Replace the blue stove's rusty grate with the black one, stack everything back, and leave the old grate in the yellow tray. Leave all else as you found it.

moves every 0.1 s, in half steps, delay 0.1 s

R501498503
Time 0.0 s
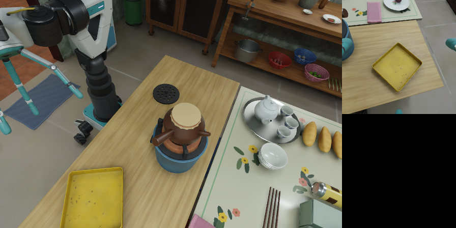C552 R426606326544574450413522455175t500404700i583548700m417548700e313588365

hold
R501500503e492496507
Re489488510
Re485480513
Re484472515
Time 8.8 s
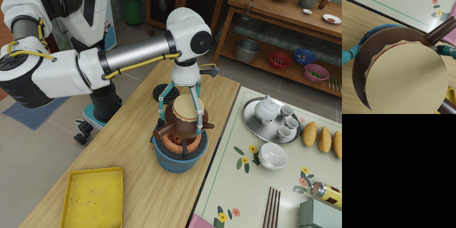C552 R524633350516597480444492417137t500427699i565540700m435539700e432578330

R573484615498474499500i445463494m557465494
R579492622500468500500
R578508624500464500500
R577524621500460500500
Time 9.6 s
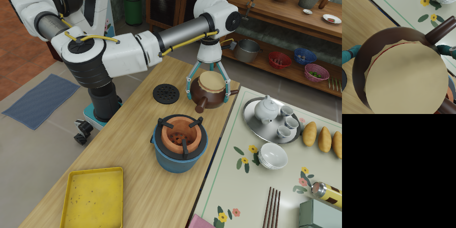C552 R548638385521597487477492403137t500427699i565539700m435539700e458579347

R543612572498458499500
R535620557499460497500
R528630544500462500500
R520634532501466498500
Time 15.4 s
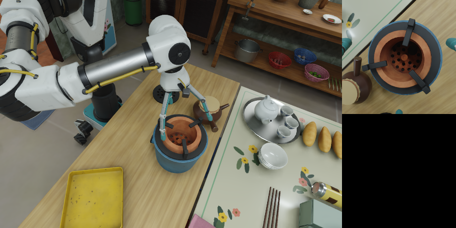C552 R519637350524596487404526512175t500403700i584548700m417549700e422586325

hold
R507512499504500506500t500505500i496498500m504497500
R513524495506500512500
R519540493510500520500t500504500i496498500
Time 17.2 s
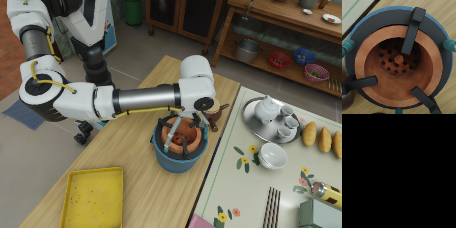C552 R522658348500600500401500513169t500409700i579545699m421545699e435594331

Rt500511499i489494500m511494500
Rt500511500i489494500m510494500
Ri496498500m504498500
Rt500515503i480488503m520488503
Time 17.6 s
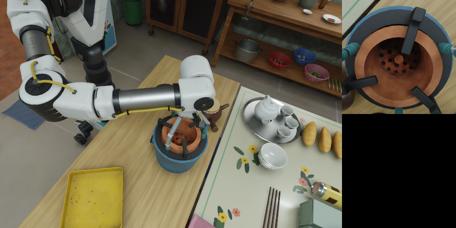C552 R522658348500600500401500513146t500420699i569540699m431540699e435594331

Rt500532502i459476501m542476501
Rt500546501i441466496m559466496
R498492504
R498482504
R498466504m558465495
R498448504
R500428504
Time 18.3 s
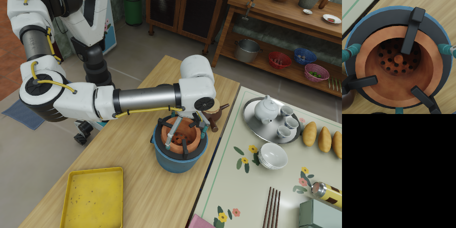C552 R522657348500600500401500513142t500422700i567539699m433539699e435594331

R500412504
R499394506
R497396505
R497412505
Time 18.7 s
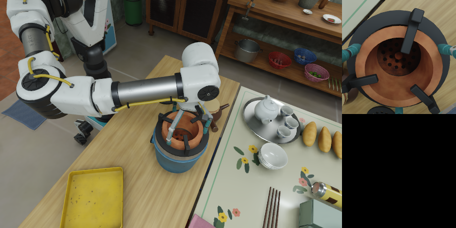C552 R522647348500600500401500513142t500422700i567539700m433539700e435589331

R498432504m558466495
R498452504
hold
hold
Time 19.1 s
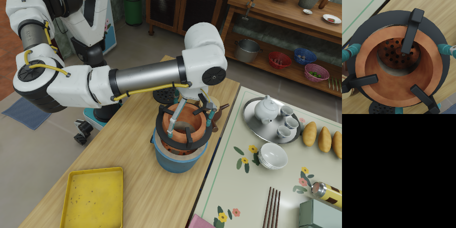C552 R522636348500600500401500513142t500422700i567539700m432539699e437584331

hold
R498486504
hold
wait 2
R487472514e495490497
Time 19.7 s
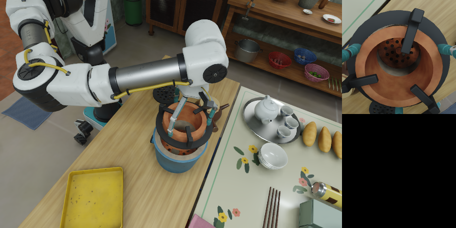C552 R522635348500600500401500513142t500422700i567539700m432539699e437583331

R471458524e484474492
R443448546e459464483
R419450563e447460477
R398464578e435466473
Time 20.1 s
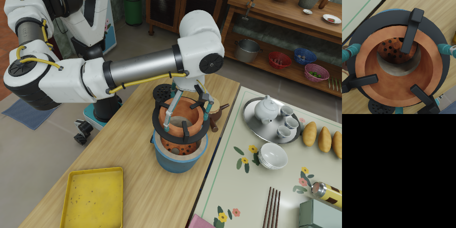C552 R517631352501600500401501513142t500422700i567539700m433539699e434581330

R390480582e431478473
R387496583e432492476
R388506586e439504480
R390522585e446514483
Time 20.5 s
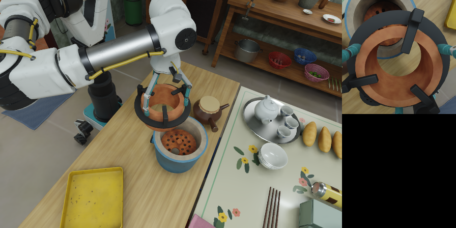C552 R500629364501600499401501513142t500422700i567539700m433539699e423576326

R394536582e449526482
R399552576m558467495e453528486
R405566572e459532489
R416580564501500503500e464536492
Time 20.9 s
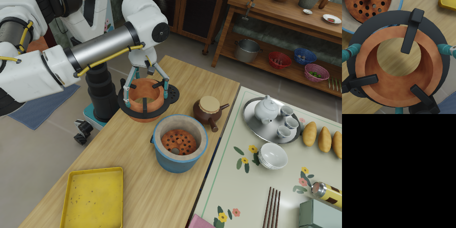C552 R483637377501600499401501513142t500422700i567539700m433539699e415579323

R428592557e467546491
R440606547e470552492
R454612536e477558498
R467610526
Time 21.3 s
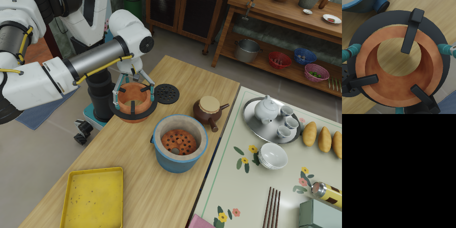C552 R472654385500600500401500513142t500423700i567539700m433540699e411586322

R480602519
R488584512
R495566506
R497544505
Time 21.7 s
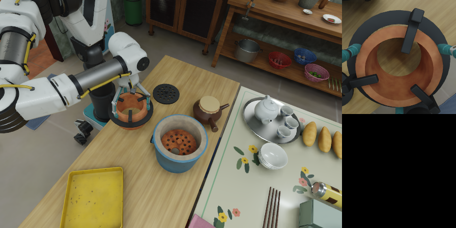C552 R468672388500600500401500513142t500423700i567540700m433540699e409596323

R498528504
R498512504
hold
hold
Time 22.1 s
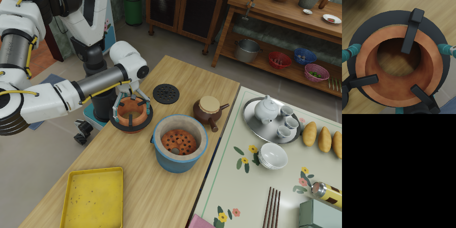C552 R468679388500600500401500513142t500423700i567540700m433540699e409599323

hold
R498498504t500522502i470483502m530483502
Rt500499500i500499500m500499500
R498496504i501500500m499500500
R499490502t500499500i501501500m499501500
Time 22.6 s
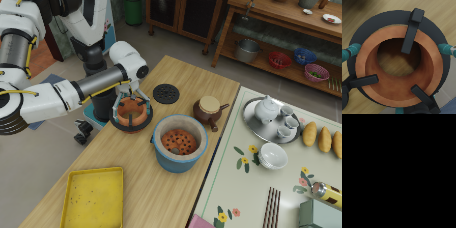C552 R468679388500600500401500513146t500421699i568540699m432540699e409600323

R499474502t500499500i501501500m499501500
R502452501t500498500i501501500m498501500
R512430493499502497500t500491500i507504500m493504500
R527414482498506495500t500489500i509504500m491504500
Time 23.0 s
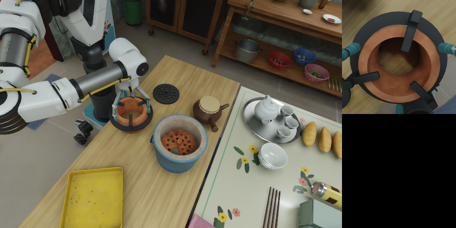C552 R468674387500600500401500513150t500419699i570542699m429542699e409598323

R550412464495510491500t500492500
R569416449493514488500
R585426439493518483500
R592432433492520480500
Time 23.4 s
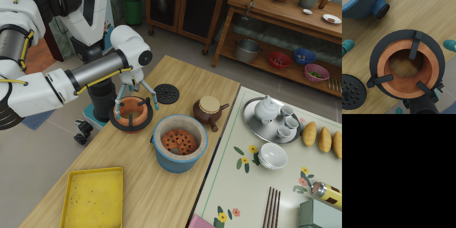C552 R477661381505600497402506519170t500409699i579546699m421546699e409593322

R595438432492522479500
R595440430491522478500e504472497
R598444430492524476500e508474502
R597448427492522476500e508478502
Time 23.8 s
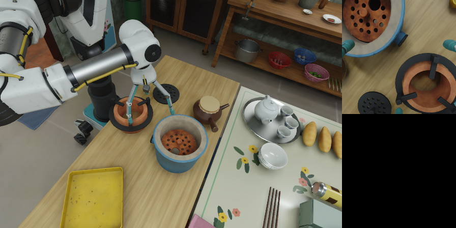C552 R493651369516598492406517530170t500409699i579545699m421546699e411588322

R596454429493520477500e512486503
R592462433494518480500
R582474440497514483500
R571484450497512488500
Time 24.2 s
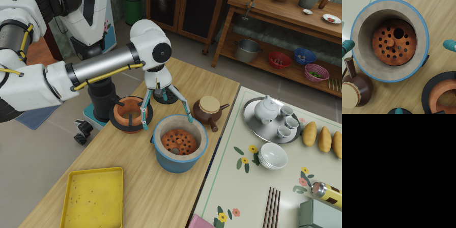C552 R509644357526596487413529539170t500409699i579545699m421546699e414585323

R551496462498508490500
R536506475
R519508487
hold
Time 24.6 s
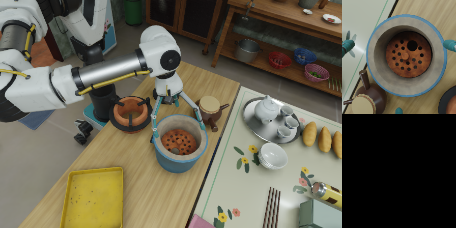C552 R518644350530594485416534543170t500409699i579545699m421546699e417585324

hold
hold
R504512502t500503500i497498500m503498500
R507526499499502502500t500509500i492495500m508495500
R513548495502502505500t500512500i489494500m511494500
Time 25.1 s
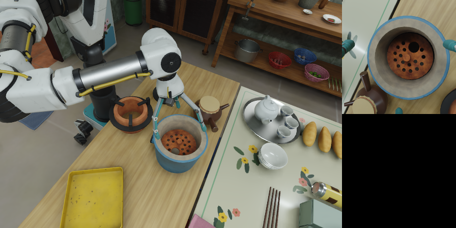C552 R519645350530594485416534543168t500409699i578545699m422545699e417586324

R516564494504500506500t500512500i489494500m511494500
R515576496504500506500t500512500i489494500m511494500
R510578498502500505500t500512500i489494500m511494500
R504570500501500503500t500512500i489494500m511494500
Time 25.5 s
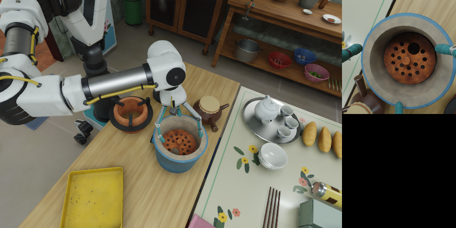C552 R521654349527595486416531544137t500425699i565537699m435537699e420590325

R502558501t500512500i489494500m511494500
R499546502t500512500i489494500m511493500
R498540504t500512500i489494500m511493500e494516499
R498538504t500512500i489494500m511494500e500510500
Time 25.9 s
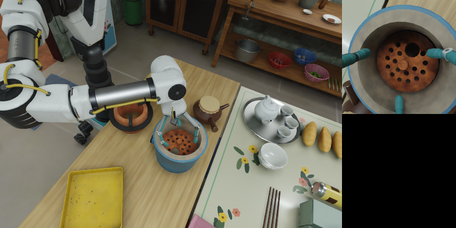C552 R522665348526596486415529544105t500441699i551529699m449530699e420595325

R499536502t500512500i490494500m511494500e497514501
R499538502t500512500i490494500m511495500e497516501
R499536502t500512500i490494500m510495500
R498532504t500512500i490494500m510494500
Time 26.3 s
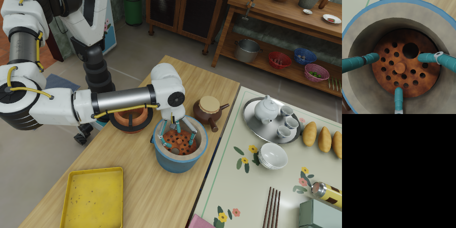C552 R522671348526596487415529544072t500456699i537521699m464521699e420597325

R500526504t500501500i499499500m501499500
R500516504t500511498i487492497m513493497
Rt500525493i470483490m529484490
R498504504t500539487i455475480m544475480
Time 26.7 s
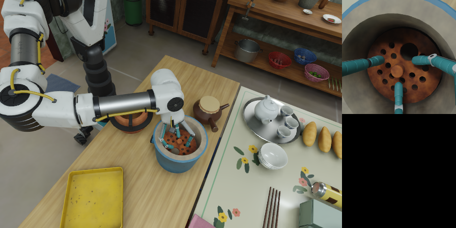C552 R522676348526596487415529544051t500465699i528515699m474515699e421599326

Rt500533489i463479483m536479483
Rt500488505i516509506m483509506
Rt500485506i519511507m480511507
Rt500483505i522512507m477512507
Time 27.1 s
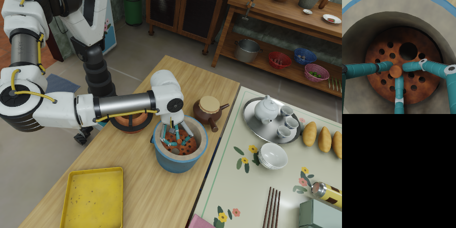C552 R522677348526596486415529544017t500482696i511507695m489507695e420599326

Rt500494501i509505502m491505502
R499502502t500502499
R499504502t500505499i501502500
Rt500503499m499502500
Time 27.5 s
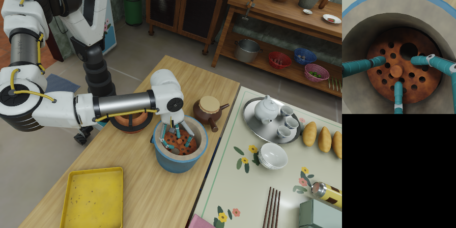C552 R522676348526595486415530544050t500468701i527515700m473515700e420599326

Ri501502500m500502500
Ri500502500
Rm501502500
Ri499502500
Rt500505500i495498500m505498500
Rm505498500
Rt500505500i495498500m505498500
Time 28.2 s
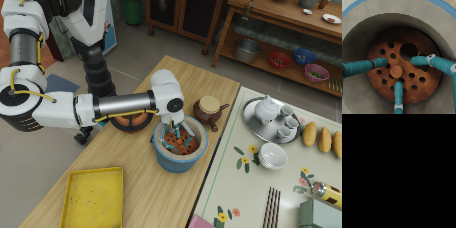C552 R522676348526596487415529544046t500472700i527515700m473515700e420599326

Rt500505500i495498500m505498500
Rt500505500i495498500m505498500
Rt500505500i495498500m505498500
Rt500505500i496498500m505498500
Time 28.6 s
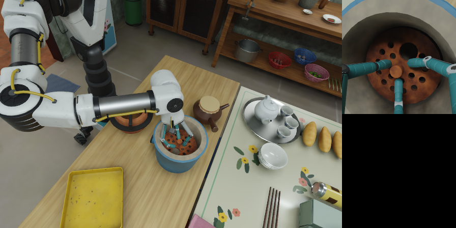C552 R522677348526596487415530544031t500479700i520511699m480511700e420599326

Rt500505500i496498500m505498500
Rt500501500i496498500m505498500
Rt500499500i496498500m505498500
Ri496498500m504498500
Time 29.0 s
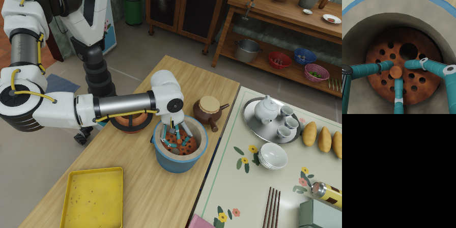C552 R522677348526596486415530544021t500483700i515508699m485508699e420599326

Ri496498500m504498500
Ri496498500m504497500
Ri496498500m501500500
Rt500504499i497498499m503498499
Rt500510497i491495496m510495496
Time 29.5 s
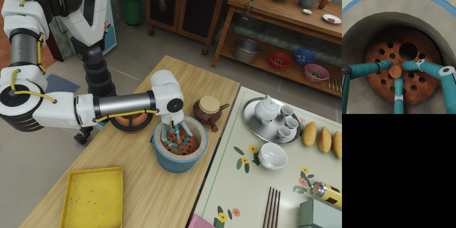C552 R522677348526596486415530544015t500482700i510506700m489506700e420599326

Rt500514495i485491493m517491493
Rt500515495i484490493m518490492
R498484504
R498464504t500513496i485490493
R498440504
R501418503m516488493
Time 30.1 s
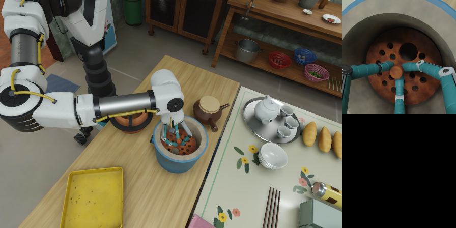C552 R522675348526596486415529544012t500484699i509506699m491507699e420599326

R498404504
R498398504
R484400492500502500500
R455410474500508500500
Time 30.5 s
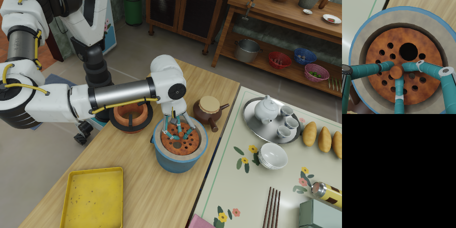C552 R522661348526596486415530544012t500484699i509506699m491506699e420594325

R421430451500514500500
R395452436500518500500e390478476
R382474428500522500500e379484480
R379490424500526500500e374490486
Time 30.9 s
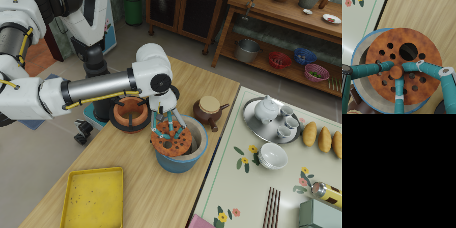C552 R510651340526595485419530550012t500484699i509506699m491506699e410589322

R379498424499528502500e371496491
R380502422499530502500e372498498
R379508424499532502500e378498506
R379514424500534500500e379498513
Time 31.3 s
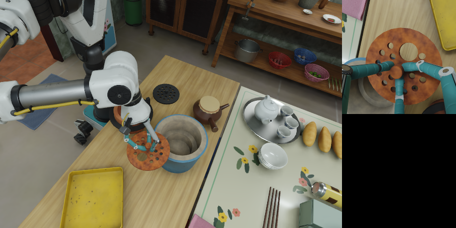C552 R490652326523595481428530562012t500484699i509506699m491506699e390587320

R379520424499534502500e379500517
R381526425499534502500e383494522
R383534426499532502500
R386542428500532500500
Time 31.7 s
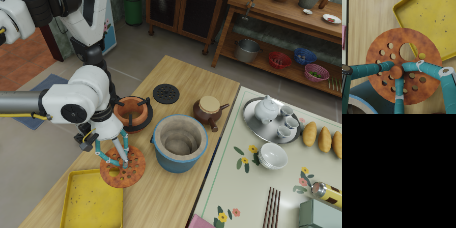C552 R470656313518596477441530575012t500484699i509506699m491506699e370587323

R392552433500528500500
R400564436500526500500
R419570448499522502500
R437574461499518502500
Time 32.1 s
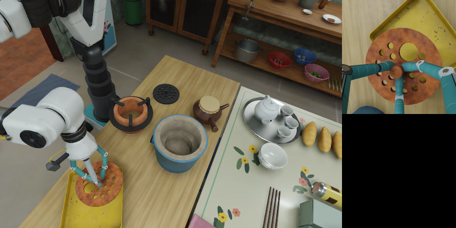C552 R453666302515596475453529583012t500484699i509506699m491506699e355586327

R459568478499512502500
R477556489498508499500t500512496i484490492m516487492
R488538497498506499500
hold
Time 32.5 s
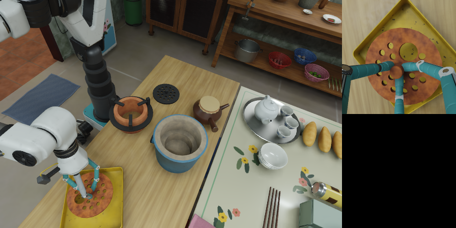C552 R446678297512596473459529586012t500484699i509506699m491506699e351587329

hold
R500496504
hold
hold
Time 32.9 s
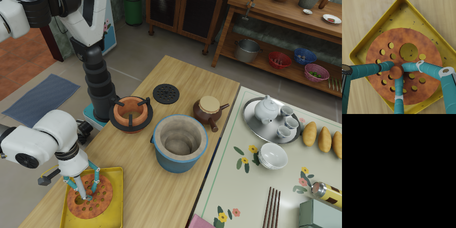C552 R445680297512596473460529587012t500484699i508506699m491506699e351587329

hold
hold
R500490504
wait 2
Ri485489493m516488492
